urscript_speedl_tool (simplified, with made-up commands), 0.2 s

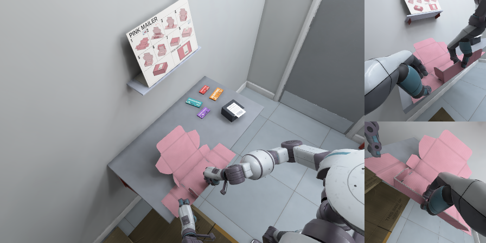R 101 1310 509, 0 100 -3, -77 2 64, 0, tips 23 47 153, 31 65 154, 7 64 153. L -29 1264 347, 7 87 50, 42 43 -80, 36, tips 21 -31 153, 30 -87 155, 6 -87 155. Base. Camera 2212, -4 81 59, 100 5 0

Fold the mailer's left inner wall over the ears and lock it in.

right: speedl(in_tool([0.000, 0.000, 0.000, 0.00, 0.00, 0.00]), a=5)
right: rq_move(255)
right: set_thumb([0.000, 0.000, 0.000])
right: set_index([0.000, 0.000, 0.000])
right: set_middle([0.000, 0.000, 0.000])
left: speedl(in_tool([-0.144, 0.111, -0.020, 0.32, -0.33, 0.89]), a=5)
left: rq_move(170)
left: set_thumb([-0.001, 0.012, -0.002])
left: set_index([0.000, 0.000, 0.000])
left: set_middle([0.000, 0.000, 0.000])
set_base([0.000, 0.000, 0.00])
